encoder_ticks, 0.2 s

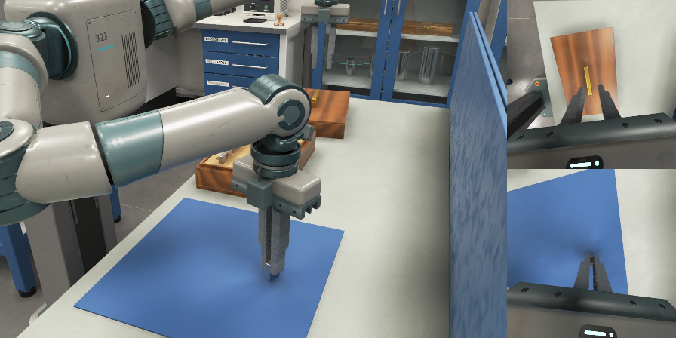R joints 80 52 -75 97 -95 98 -24, 625 -350 32, 0 0 -100, 93 -38 0, 8. L joints 112 65 -97 109 -77 99 -39, 531 402 164, 0 0 -100, 99 11 0, 32. Torso joints 638. Base. Camera 788 -891 484, -30 84 -45, 94 34 0
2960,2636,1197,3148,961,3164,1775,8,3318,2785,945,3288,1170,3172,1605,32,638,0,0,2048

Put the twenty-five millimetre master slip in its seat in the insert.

2984,2632,1206,3157,980,3193,1787,0,3318,2785,945,3289,1170,3172,1605,32,638,0,0,2048
